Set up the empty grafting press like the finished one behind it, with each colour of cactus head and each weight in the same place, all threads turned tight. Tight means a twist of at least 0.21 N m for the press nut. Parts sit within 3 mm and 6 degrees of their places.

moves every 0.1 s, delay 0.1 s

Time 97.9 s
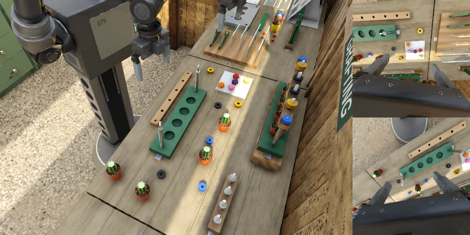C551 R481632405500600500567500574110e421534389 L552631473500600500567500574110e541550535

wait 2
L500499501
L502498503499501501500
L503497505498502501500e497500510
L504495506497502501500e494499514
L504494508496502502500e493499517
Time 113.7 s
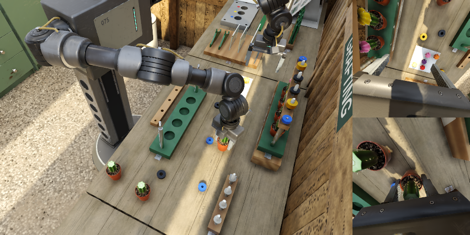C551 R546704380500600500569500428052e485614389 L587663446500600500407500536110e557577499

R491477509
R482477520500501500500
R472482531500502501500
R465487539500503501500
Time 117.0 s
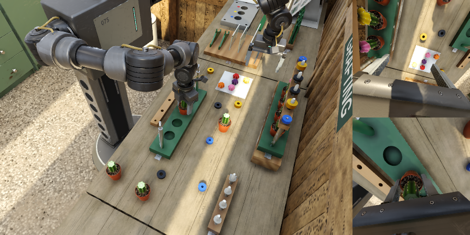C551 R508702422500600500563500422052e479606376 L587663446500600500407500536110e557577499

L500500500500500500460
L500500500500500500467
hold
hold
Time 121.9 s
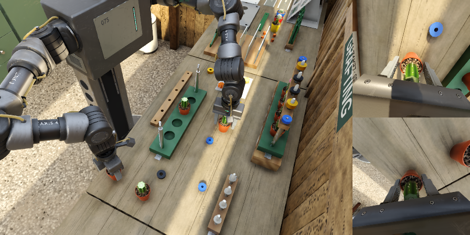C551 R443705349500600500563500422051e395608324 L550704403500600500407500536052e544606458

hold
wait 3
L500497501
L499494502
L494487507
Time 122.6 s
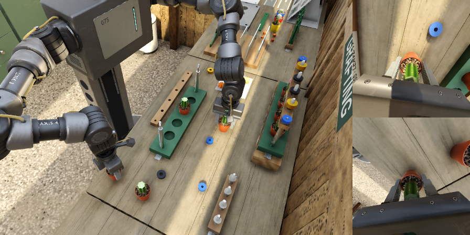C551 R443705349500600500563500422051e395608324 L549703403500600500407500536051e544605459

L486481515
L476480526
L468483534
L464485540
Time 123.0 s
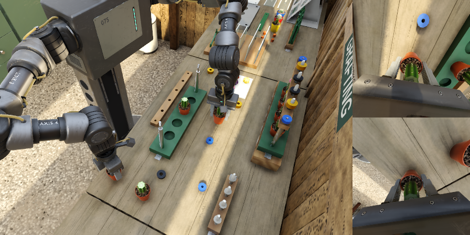C551 R443705349500600500563500422051e395608324 L540696412501600500407501536051e549598467

L462487543e511484523
L460490544e508486519
L462493541e505489514
L467497536
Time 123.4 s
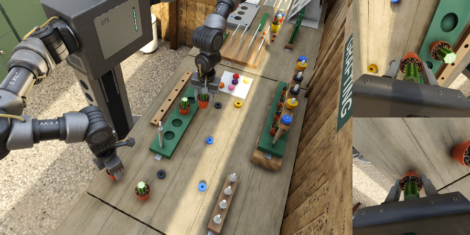C551 R443705349500600500563500422051e395608324 L524692430501600499407501536051e553592475

L473501529
L483503519
L492503509
L497502503
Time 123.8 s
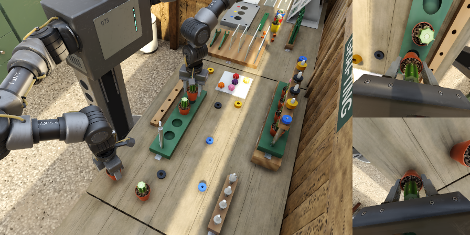C551 R443705349500600500563500422051e395608324 L517693438500600500407500536051e554593476

hold
hold
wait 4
L499502500
L498505500
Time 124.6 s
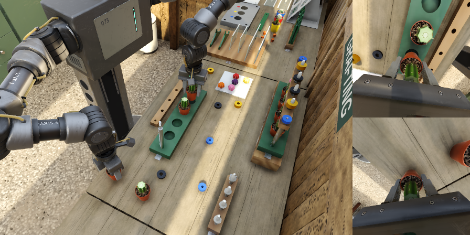C551 R443705349500600500563500422051e395608324 L516693438500600500407500536051e553593476

L498510500
L499514500
L500516501
L500514501
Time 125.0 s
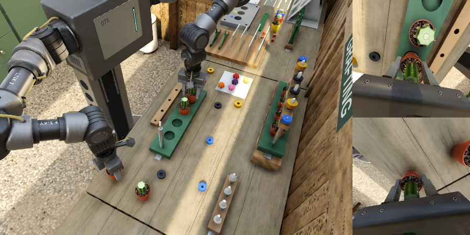C551 R443705349500600500563500422051e395608324 L516699438500600500407500536051e554598474

L500510500
L500506500
hold
hold
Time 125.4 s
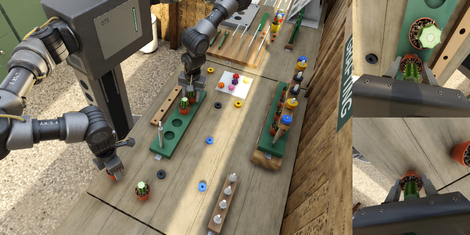C551 R443705349500600500563500422051e395608324 L516701438500600500407500536051e554600473

L500501500500501500513
hold
hold
hold
R500499500
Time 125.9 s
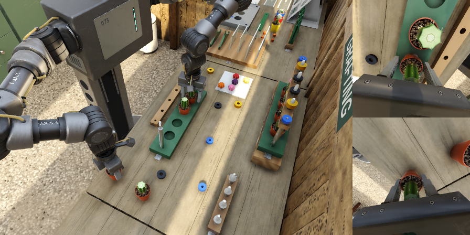C551 R443705349500600500563500422051e395608324 L516702438500600500407500537064e554600473

R500497500 L499497501
R500494502 L500492501
R503488507 L500481500
R507482514 L501469500500499500500
R513478526 L505458501500497500500e498464515
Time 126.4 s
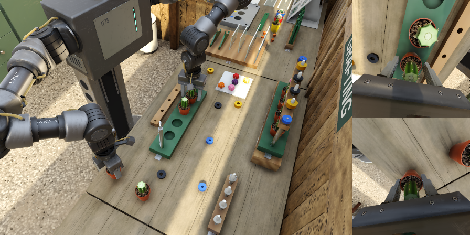C551 R444701351500600500563500422051e397605324 L516696438500600500407500537064e554595475

R519477536 L513454503500494500500e500462523
R523478542 L528465504500487500500e505473529
R525479544 L543482506500481501475
R528480543e553477518 L553497508500476501500
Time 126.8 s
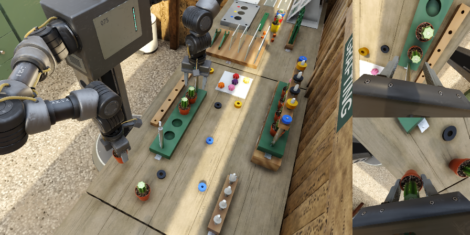C551 R451692366500600499563499422051e415597328 L524680439500600500403500524064e556584487

R531480541e553476523 L557505510500474500500
R533481539e550478526 L557510515500473499500
R535484537 L555512519500473499500
R539489536 L552514523500472500500
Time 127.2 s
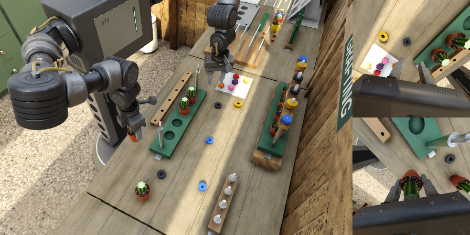C551 R464684383500600500563500422051e437588339 L547683445500600500401500487039e562588500

R542494534 L550516526500473500500
R544500531 L549517530500473499500
R545504528e540503531 L546517533500473499500e507513530
R544512524e537509530 L542517535500474500500
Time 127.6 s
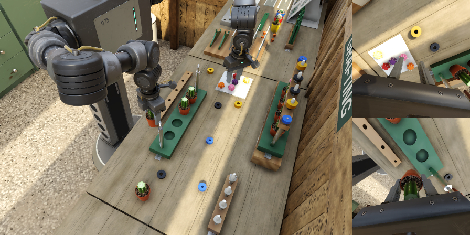C551 R482683397500600500563500422051e455588351 L568689456500600500414500449039e566595514

R540519520 L538518535500476500500
R532522516 L532518532500480499500
R524520511 L526515525500484499500
R514513506 L516510515500489499500
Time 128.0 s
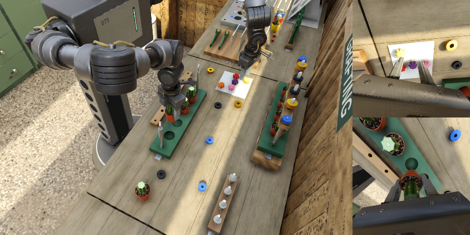C551 R498690405500600500563500422051e467595361 L583697470500600499434499424039e567601524

R507506502 L507505508
R502502500 L502501502501498500500
L500499500
L500499500500500500500
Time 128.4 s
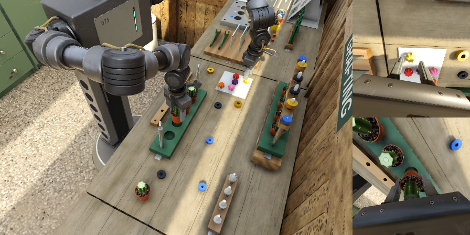C551 R500693406500600500563500422051e468596362 L586699473500600500441500419039e568603525

hold
L499500500
hold
hold
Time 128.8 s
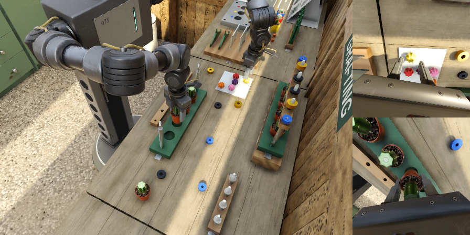C551 R500693406500600500563500422051e468596362 L586699473500600500441500420039e568603525

hold
hold
R500501501
R500505501
R500510500
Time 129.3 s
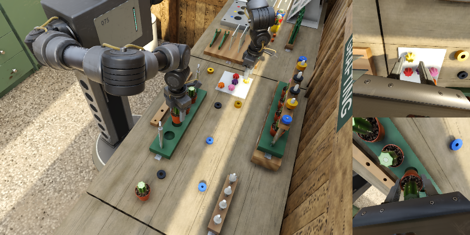C551 R500693406500600500563500422051e468597362 L586699473500600500440500420039e568603525

R500514500
R500515500
R499514500
R500510500
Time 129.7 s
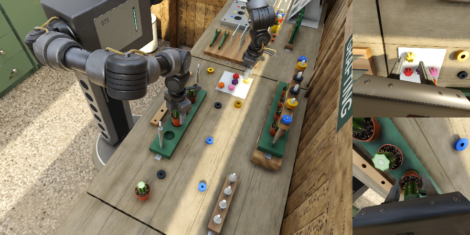C551 R500699406500600500563500422051e470602362 L586699473500600500440500420039e568603525

R500506500
hold
hold
R500501500500500500513
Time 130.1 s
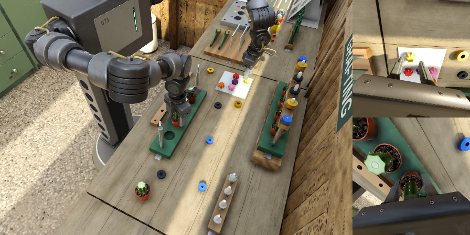C551 R501702406500600500563500422051e470603362 L586699473500600500440500420039e568603525

hold
hold
hold
R500499500
R499497500
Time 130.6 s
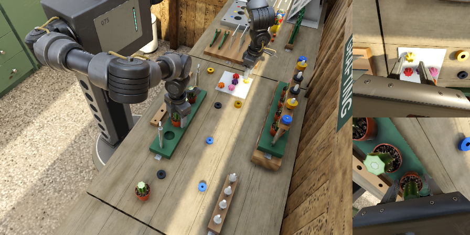C551 R501702406500600500563500422064e470603362 L586699473500600500440500420039e568603525

R499493500
R499482500
R499471499
R498460493
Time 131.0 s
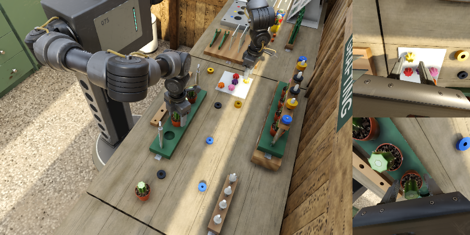C551 R500697406500600500563500422064e468598362 L586699473500600500440500420039e568603525

R494455486e481463492
R490456475
R486461466500500500503
R483466458
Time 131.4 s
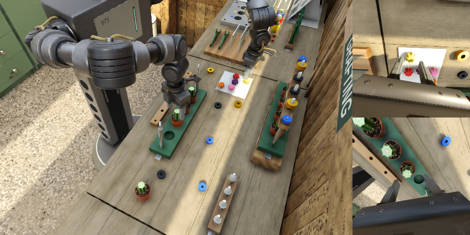C551 R498679399501600500563500422064e457584356 L586699473500600500440500420039e568602525

R482469455
R482472454
R481474453e458479484
R481484453e461480488
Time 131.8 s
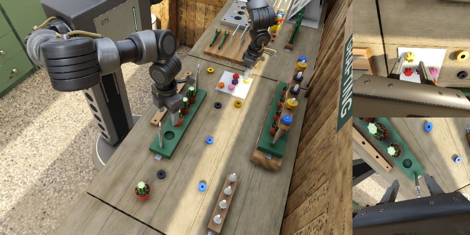C551 R490666380501600500563500422067e440576346 L586699473500600500440500420039e568603525

R480494451e464491486
R481508451e470506482
R481519451
R481527453
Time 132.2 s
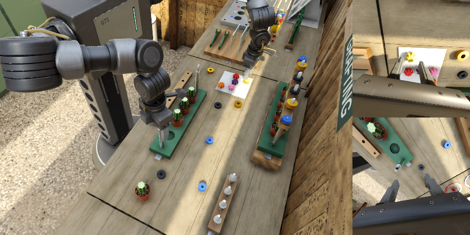C551 R482665360500600500563500422067e426577339 L586699473500600500441500420039e568602525

R482529455
R483530457
R483529458
R486526464
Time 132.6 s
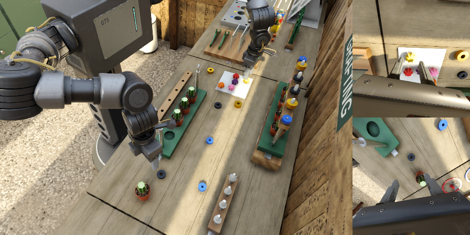C551 R475678341500600500563500422067e418586332 L586699473500600500440500420039e568602525

R488520472
R493512482
R497506491
R500501498
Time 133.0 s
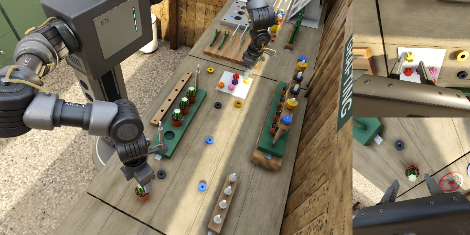C551 R471685330500600500563500422067e415591329 L586699473500600500440500420039e568602525

hold
hold
hold
hold
R500503500
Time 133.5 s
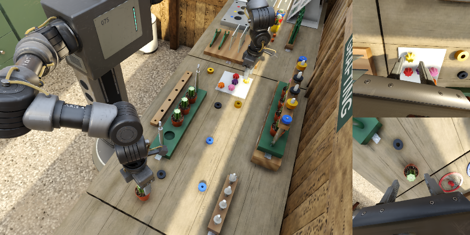C551 R471685330500600500563500422067e415591329 L586699473500600500440500420039e568602525

R500508500
R499520500
R499531500e504525495
R500537501e504532494
